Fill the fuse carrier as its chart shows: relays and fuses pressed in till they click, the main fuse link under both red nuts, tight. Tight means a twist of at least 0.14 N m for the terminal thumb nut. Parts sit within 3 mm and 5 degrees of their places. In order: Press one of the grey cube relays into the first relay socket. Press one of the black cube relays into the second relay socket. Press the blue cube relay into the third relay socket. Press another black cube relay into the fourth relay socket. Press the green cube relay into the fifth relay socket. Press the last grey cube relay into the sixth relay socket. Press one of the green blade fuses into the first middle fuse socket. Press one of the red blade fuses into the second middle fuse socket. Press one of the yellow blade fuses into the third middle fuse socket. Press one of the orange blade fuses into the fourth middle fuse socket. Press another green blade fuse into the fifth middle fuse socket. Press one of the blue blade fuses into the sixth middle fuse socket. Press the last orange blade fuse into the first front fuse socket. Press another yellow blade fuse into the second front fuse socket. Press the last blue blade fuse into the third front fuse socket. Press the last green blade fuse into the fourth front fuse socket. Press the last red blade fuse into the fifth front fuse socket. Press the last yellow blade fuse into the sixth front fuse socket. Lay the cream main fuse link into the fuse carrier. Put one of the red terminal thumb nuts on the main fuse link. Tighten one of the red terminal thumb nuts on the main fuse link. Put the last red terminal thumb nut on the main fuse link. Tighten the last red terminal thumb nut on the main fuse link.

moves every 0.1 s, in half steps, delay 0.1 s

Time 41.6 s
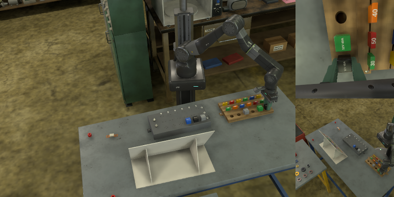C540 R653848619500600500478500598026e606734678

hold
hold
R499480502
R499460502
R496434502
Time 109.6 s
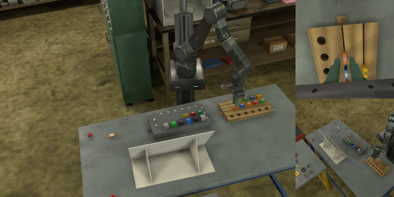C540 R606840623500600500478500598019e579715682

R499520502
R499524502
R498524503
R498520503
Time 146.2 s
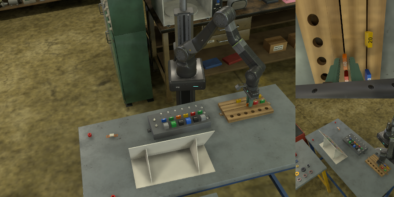C540 R628847628500600500478500598019e593722682

hold
R499498502498500499480
hold
hold
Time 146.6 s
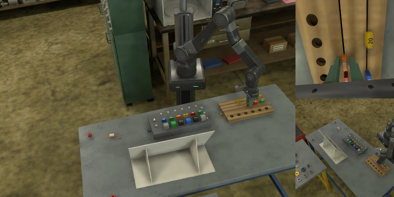C540 R628848628500600500478500598019e593722682

hold
hold
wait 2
R497498500
R496498499
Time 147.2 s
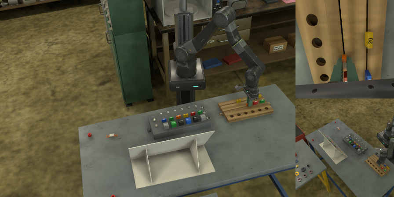C540 R628848628500600500478500598007e593722682

hold
hold
hold
R498482503
R498460503
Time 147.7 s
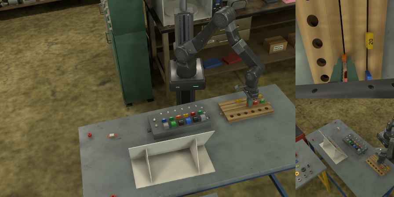C540 R628848628500600500478500598007e593722682

R496436502
R490422500
R464424499
R433440497
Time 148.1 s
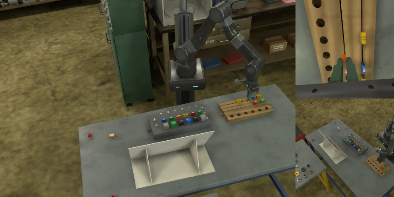C540 R627836628500600500478501598007e587716686

R412466497
R401486494
R397496494
R397498494
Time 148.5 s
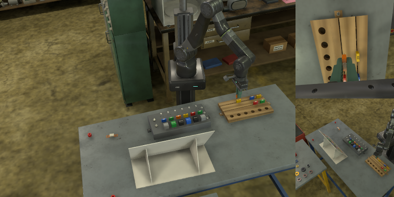C540 R610828627501600500478500598007e576710689

R399498495
R399498495
R396500495
R397500494
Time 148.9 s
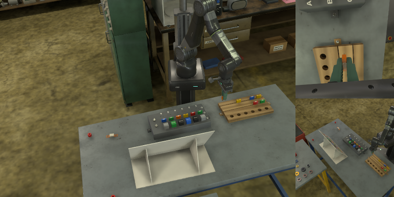C540 R589827625501600500478500598007e566706690

R396498495
R397498494
R399502495
R401508494
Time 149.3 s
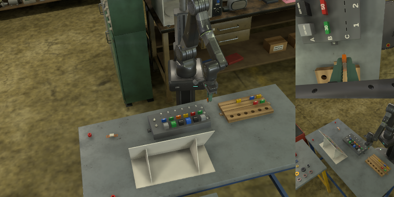C540 R567827623501600500478500598007e557704690

R417522496
R441536498
R468538500
R487528501
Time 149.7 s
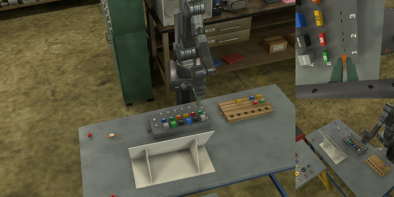C540 R548833622501600500478500598007e551706685

R499514502
R502504501
hold
hold
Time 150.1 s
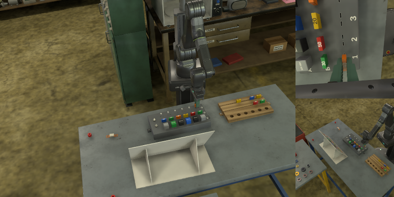C540 R548836622500600500478500598007e551707682

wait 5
R503502502
R503506502
R503508502
R500508503
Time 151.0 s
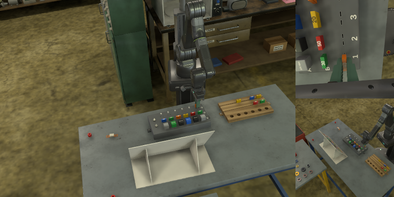C540 R548837622500600500478500598007e551707682

R499508502
R499506502
R499504502
hold
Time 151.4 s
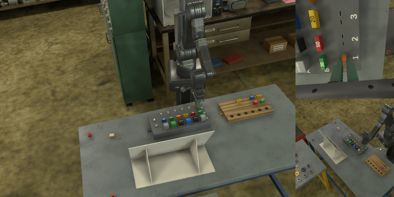C540 R548839622500600500478500598007e552708681

hold
R499508502
R499512502
R499514502
R499516502
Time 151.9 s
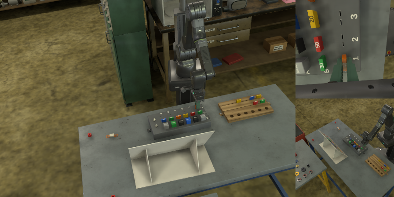C540 R548840622500600500478500598007e552708680

R499518502
R499516502
hold
hold
R499504502
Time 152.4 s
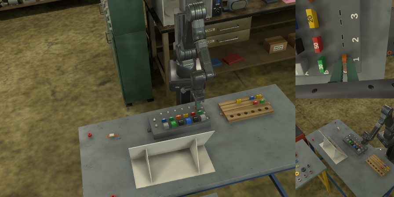C540 R548841622500600499478501598007e552709679

R499498502
R499496502
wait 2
R499496502500500500514
R499496502500500500512
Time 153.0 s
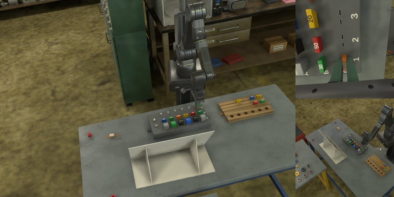C540 R548841622500600500478500598007e552709679

hold
hold
hold
hold
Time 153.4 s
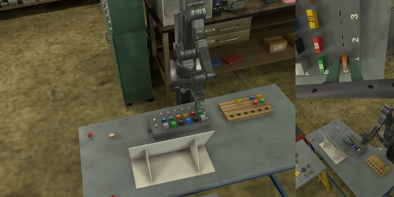C540 R548840622500600500478500598019e552709679

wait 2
R500478503
R505456503
R529442508
R553442515
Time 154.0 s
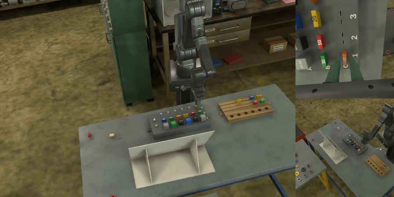C540 R549834622500600500478500598019e551707683

R580460522
R598482524
R605496525
R605498525
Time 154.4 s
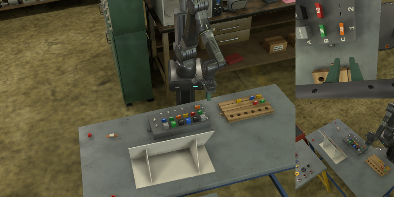C540 R565828626500600500478500598019e556704691

R605500527
R605500527
R606500526
R605502525
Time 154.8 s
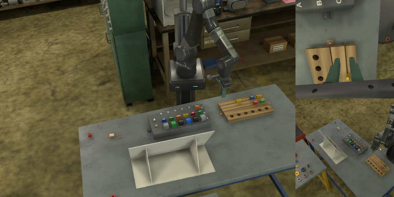C540 R590827632500600500478500598019e564704694

R603510523
R596522523
R568542518
R536556511
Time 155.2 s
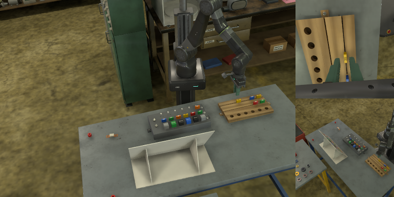C540 R612831637500600500478500598019e575707694

R512550504
R502532501
R497514500
R497504500
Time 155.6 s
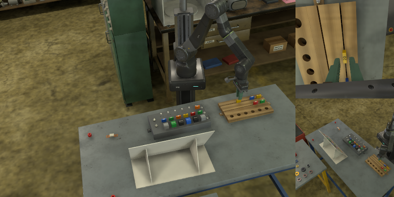C540 R615840638500600500478500598019e582712690

hold
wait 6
R497510500
R497520500
R499524502
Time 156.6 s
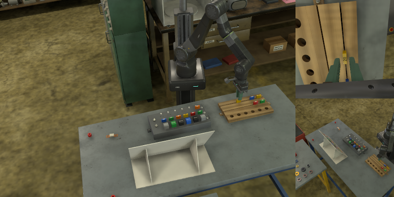C540 R614841638500600500478500598019e583712690

R499522502
R496520502
R497518500
hold
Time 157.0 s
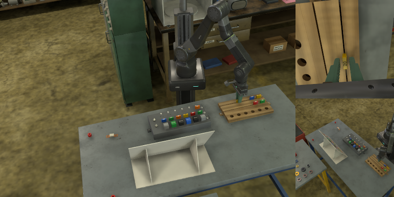C540 R614846638500600500478500598019e585715687

R499502502
R499498502500500500480
hold
hold
hold
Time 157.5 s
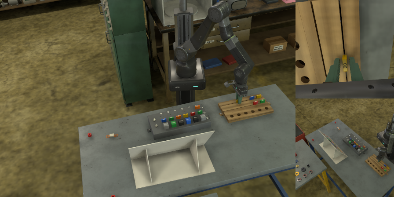C540 R614848638500600500478500598019e586716686

hold
hold
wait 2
R498482503
R496460502
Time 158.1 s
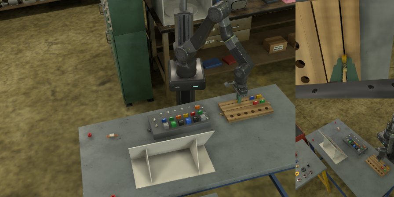C540 R614848638500600500478500598007e586716686

R496436502
R491422499
R466426493
R436440487
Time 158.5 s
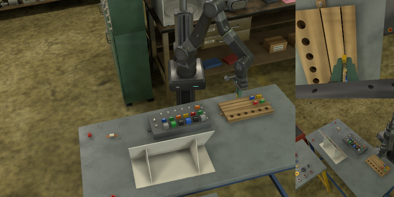C540 R613834637500600500478500598007e580710692

R415466482
R404486480
R400496479
R400498479
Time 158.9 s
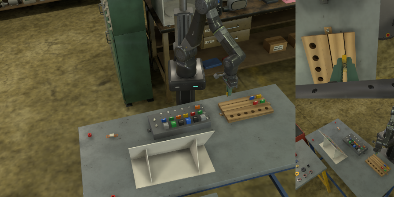C540 R598828634501600500478500598007e568705695

R400500479
R400500479
R400498479
R401498477
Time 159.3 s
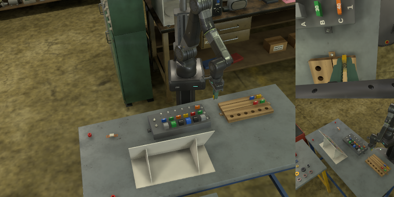C540 R576828629501600500478500598007e560704693

R401500477
R401500477
R402502480
R404508480
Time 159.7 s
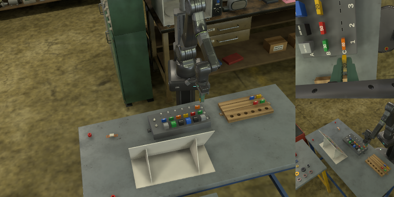C540 R553828623501600500478500598007e552704690

R422522482
R442536489
R469538495
R488530499
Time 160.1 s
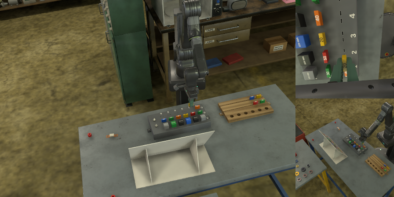C540 R538832620501600500478500598007e546706683

R499514502
hold
hold
hold
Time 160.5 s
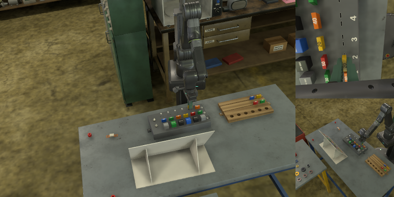C540 R537836620500600500478500598007e546708680

hold
hold
hold
R502500501
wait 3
R500502503
R500504503
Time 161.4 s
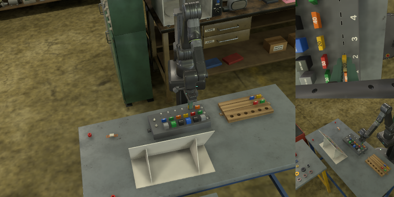C540 R537836619500600500478500598007e546708680

R500506503
R499506502
R499508502
R499508502
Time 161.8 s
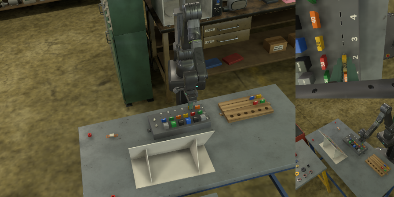C540 R537838620500600500478500598007e546708679

hold
hold
hold
R500508503
R499512502
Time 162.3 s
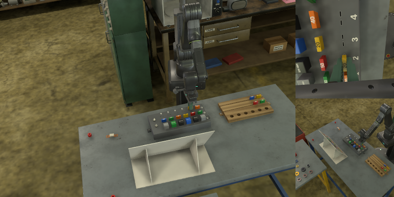C540 R537839620500600500478500598007e547709678

R499516502
R499516502
R499518502
R499516502
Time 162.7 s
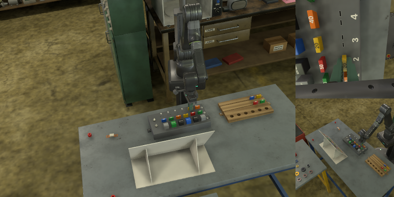C540 R537840620500600500478500598007e547709677

hold
R499510502
R499504502
R499498502
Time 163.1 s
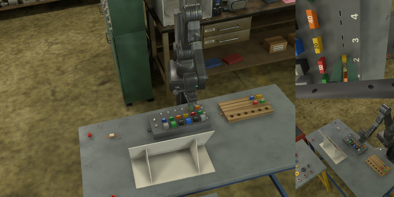C540 R537841620500600500478500598007e547710676

R499496502
hold
hold
R499496502500500500515
R499496502500500500512
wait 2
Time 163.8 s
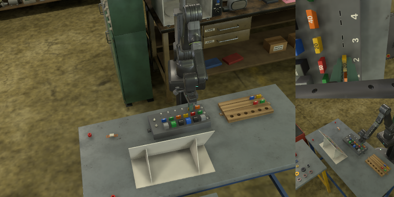C540 R537841620500600500478500598007e547710676

hold
hold
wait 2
R500478503
R505456503
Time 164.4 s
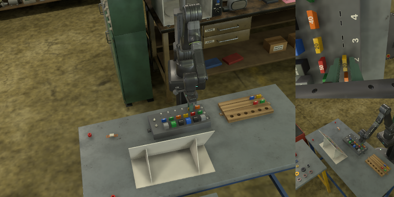C540 R537840620500600501478500598019e547709677

R528442510
R554442513
R581460520
R598482524
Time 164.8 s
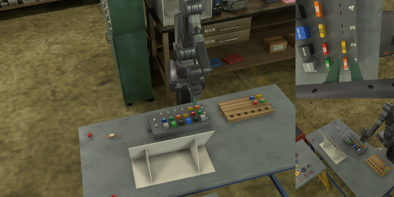C540 R545829621500600500478500598019e548705686

R604496526
R605498525
R605498525
R605500525
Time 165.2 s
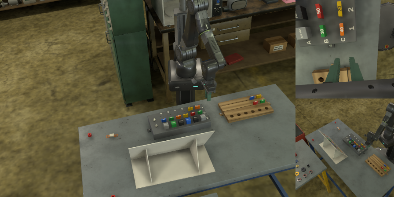C540 R567827627499600500478500598019e556704691

R605500525
R605500525
R605500525
R604500526
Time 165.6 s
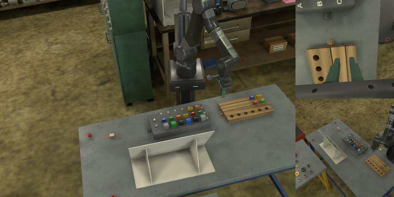C540 R590827632499600500478500598019e564704694

R604500526
R605500525
R605500525
R602500525
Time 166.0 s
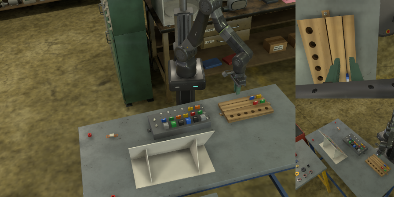C540 R613828637499600500478500598019e574707695

R600510524
R594522522
R566542517
R535554510
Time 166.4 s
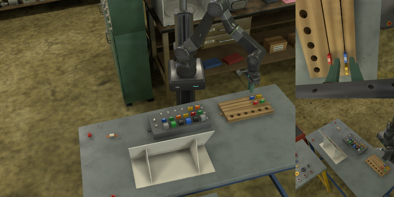C540 R632830641499600500478500598019e586712696

R512548504
R502532501
R497514500
R497504500
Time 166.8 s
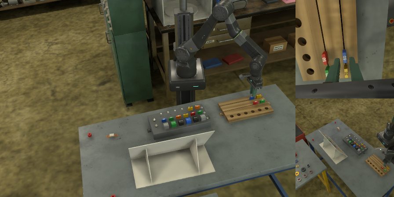C540 R637840643500600500478500598019e593716693

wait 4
R497498500
hold
hold
hold
R496510502
R496520502
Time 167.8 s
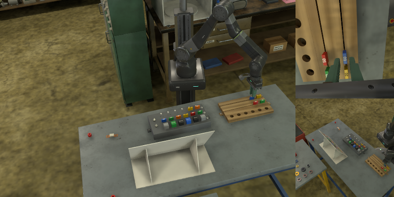C540 R637840642500600500478500598019e593717692

R497524500
R499522502
R499522502
R499518502
